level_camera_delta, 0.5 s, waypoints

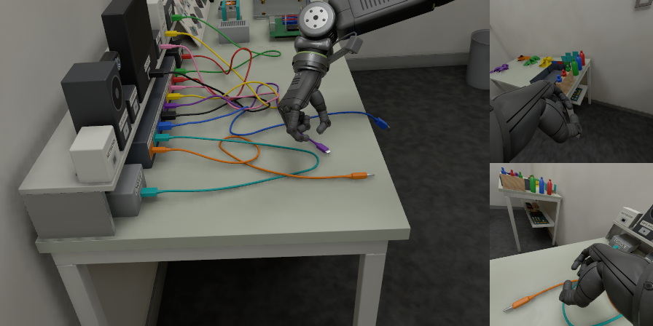R 91 461 712, 27 90 -34, -77 0 -63, 12, tips 14 22 90, 14 57 91, 5 37 63, -9 34 56, -18 33 50. L 398 275 -59, -35 87 36, 72 -1 70, 4, tips 15 -27 91, 15 -51 92, 6 -36 62, -8 -34 56, -18 -33 50. Base. Camera 1317, -4 58 82, 100 6 0

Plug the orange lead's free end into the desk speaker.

R531513485500427500500t500500500i500500500m500500499l501500499 L500500500 B500500500
